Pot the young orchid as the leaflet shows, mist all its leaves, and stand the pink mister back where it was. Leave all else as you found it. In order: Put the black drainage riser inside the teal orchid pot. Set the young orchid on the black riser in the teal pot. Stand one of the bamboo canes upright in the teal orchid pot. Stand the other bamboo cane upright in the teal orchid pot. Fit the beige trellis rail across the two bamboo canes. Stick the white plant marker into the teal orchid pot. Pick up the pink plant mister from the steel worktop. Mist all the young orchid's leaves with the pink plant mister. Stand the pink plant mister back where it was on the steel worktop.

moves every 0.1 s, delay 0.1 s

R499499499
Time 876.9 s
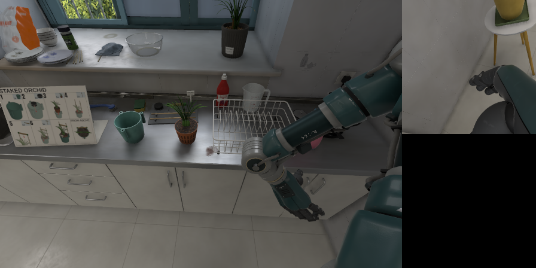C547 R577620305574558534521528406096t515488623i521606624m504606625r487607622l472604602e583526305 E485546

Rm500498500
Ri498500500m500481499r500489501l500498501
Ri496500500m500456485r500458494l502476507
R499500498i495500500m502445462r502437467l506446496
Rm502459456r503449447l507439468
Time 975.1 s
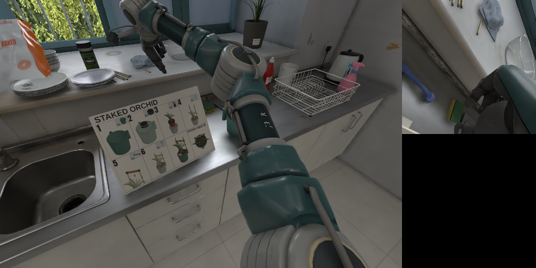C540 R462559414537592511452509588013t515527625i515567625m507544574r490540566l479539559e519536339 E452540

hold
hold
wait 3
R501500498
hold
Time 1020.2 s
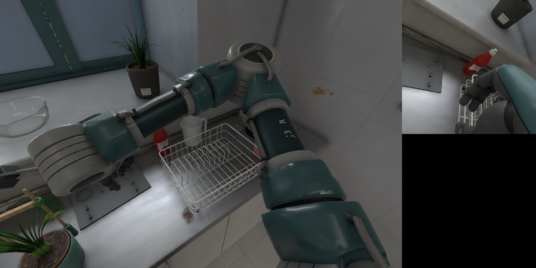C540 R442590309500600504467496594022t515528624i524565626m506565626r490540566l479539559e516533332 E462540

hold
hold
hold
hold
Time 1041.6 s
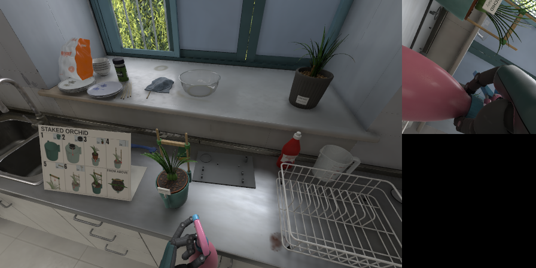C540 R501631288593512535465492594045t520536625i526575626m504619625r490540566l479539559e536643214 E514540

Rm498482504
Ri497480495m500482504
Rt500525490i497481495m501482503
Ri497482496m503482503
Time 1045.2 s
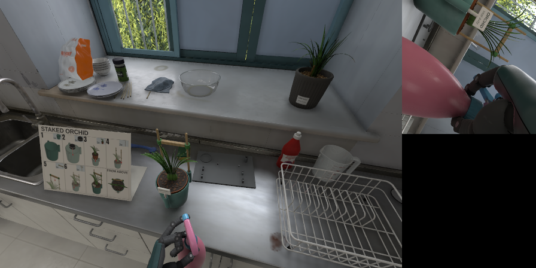C540 R493631290590512541460492591043t523534625i525573627m501611628r490540566l479539559e532643216 E514540

Ri497482496m504481503
Ri498483496m504481502
hold
hold
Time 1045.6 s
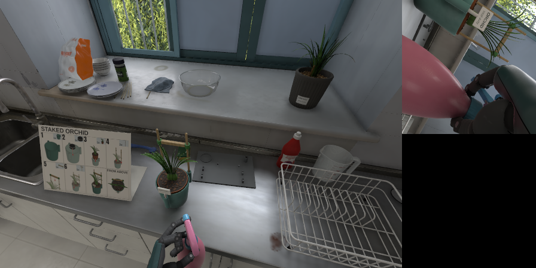C540 R493631290590512541460492591041t523533625i525572627m504606629r490540566l479539559e532643216 E514540

hold
Rm500510498
Rm500518495
Rm501518494
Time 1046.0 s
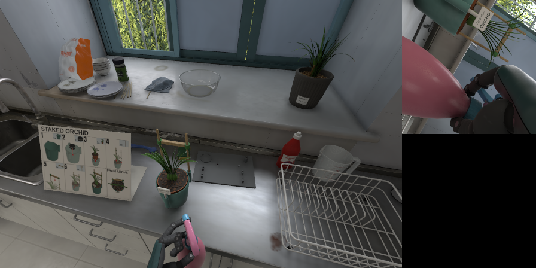C540 R493631290590512541460492591042t524533625i526572627m504608629r490540566l479539559e532643216 E514540

Rt502524491m503517492
Rt503522491i496480495m501513493
Rt503521492m500507497
Rm499502500
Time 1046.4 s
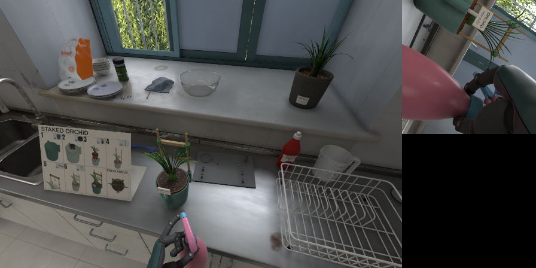C540 R493631290590512541460492591053t522536625i526574627m506634619r490540566l479539559e532643216 E514540

hold
hold
Rm500499500
Rm499497501
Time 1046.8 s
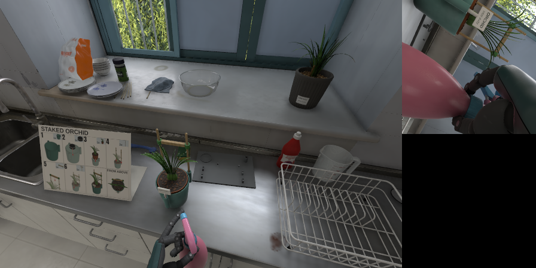C540 R493631290590512541460492591054t522536625i526574627m505635619r490540566l479539559e532643216 E514540

Rt502521492m498488506
Rm498482508
Rm498482508
Rt503521492m499482506
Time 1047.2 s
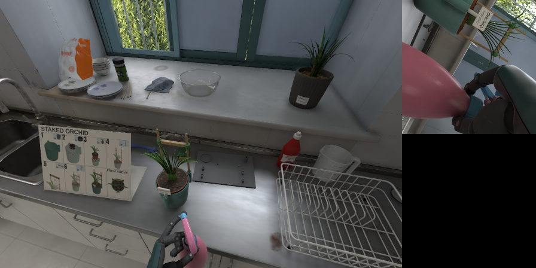C540 R493631290590512541460492591046t523536625i526574627m503620626r490540566l479539559e532643216 E514540

Rt502522491m499481505
Rm500481504
Rm501481504
Rt499524491i497482496m503481503
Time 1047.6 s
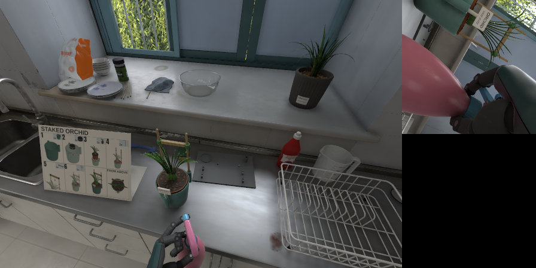C540 R493631290590512541460492591043t525534625i526573627m501612629r490540566l479539559e532643216 E514540

Rm504481503
Ri497483496m504481503
hold
hold
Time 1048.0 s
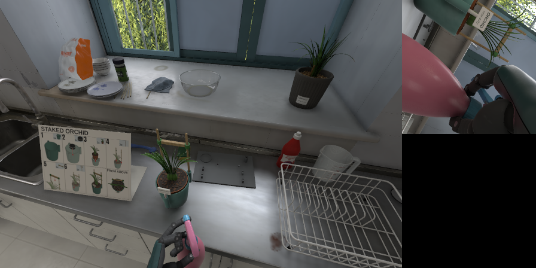C540 R493631290590512541460492591041t525533625i525572627m503606630r490540566l479539559e532643216 E514540

hold
hold
Rm500513497
Rm500518494
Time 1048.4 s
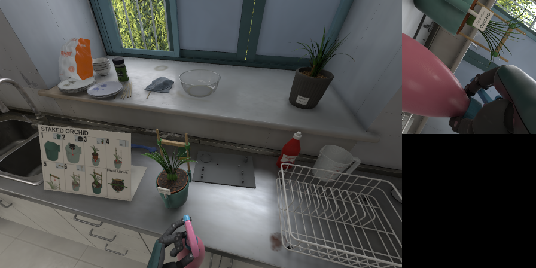C540 R493631290590512541460492591040t525533625i525572627m504605630r490540566l479539559e532643216 E514540

Rm501518493
Rt503524491m503517491
Rt503522491i497480495
Rt503521492m500506497
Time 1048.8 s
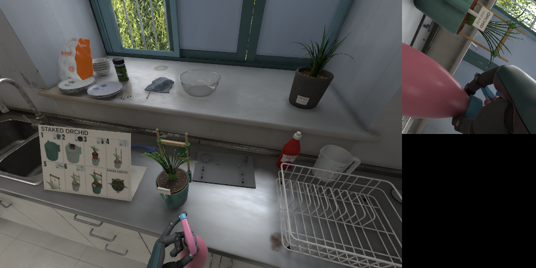C540 R493631290590512541460492591050t523536625i525574627m505627623r490540566l479539559e532643216 E514540

Rt502521492i496479495m499501500
hold
Rm499500501
hold
